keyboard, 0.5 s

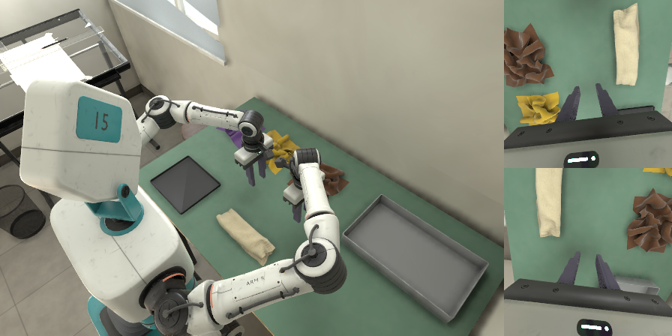R 95 891 560, 0 100 0, 73 -1 68, 38. L -49 891 713, 0 100 1, -74 1 -68, 40. Base. Camera 1025, -6 76 65, 100 7 0

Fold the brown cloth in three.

B 95 0 0.0
